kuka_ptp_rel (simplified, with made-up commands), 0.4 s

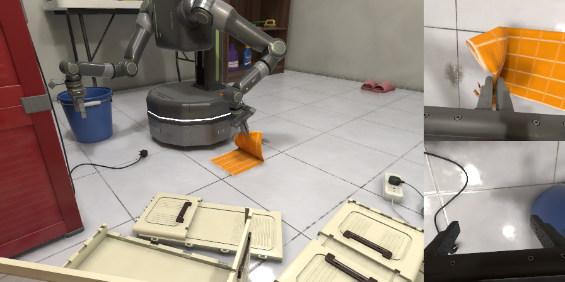R joints 37 -9 66 -5 -102 13, 581 -95 230, 0 0 -100, 0 -100 0, 110. L joints -50 38 114 33 -84 93, -6 429 142, -40 2 -92, 92 0 -40, 5. Torso joints 164. Camera 820 1244 634, -55 -72 -42, -79 61 -1

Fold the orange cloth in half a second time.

R: PTP_REL {A1 -0.03, A2 0.00, A3 0.08, A4 -0.01, A5 -0.03, A6 -0.01}
L: PTP_REL {A1 19.99, A2 -7.41, A3 -15.21, A4 -5.04, A5 -19.98, A6 -5.36}
L: GRIP(0.0)
